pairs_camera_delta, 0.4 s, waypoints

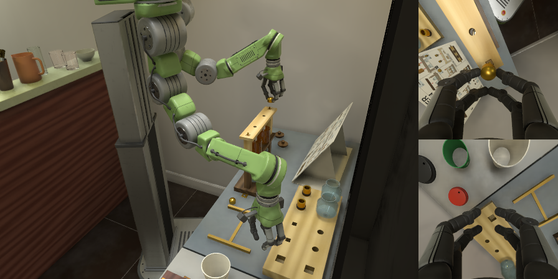R 166 292 911, 6 86 51, -44 -43 79, 24, tips 19 -20 146, 18 20 147, -18 20 146, -18 -20 147. L 292 -193 1402, 12 83 54, -53 -41 75, 23, tips 18 19 146, 18 -20 147, -18 -6 142, -18 6 142. Base. Camera 878, -6 -86 -51

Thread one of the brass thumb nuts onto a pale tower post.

R: position x=-1 y=+0 z=-1 rotation rx=+0.0 ry=+0.0 rz=+0.0 index index_x=+0 index_y=+0 index_z=+0 middle middle_x=+0 middle_y=+0 middle_z=+0 ring ring_x=+0 ring_y=+0 ring_z=+0 | L: position x=-1 y=+13 z=+13 grip=-14 thumb thumb_x=+0 thumb_y=-14 thumb_z=-5 index index_x=+0 index_y=+21 index_z=-8 middle middle_x=+0 middle_y=+6 middle_z=-2 ring ring_x=+0 ring_y=-5 ring_z=-3 | base forward=+0 left=+1 turn_left=+0.0
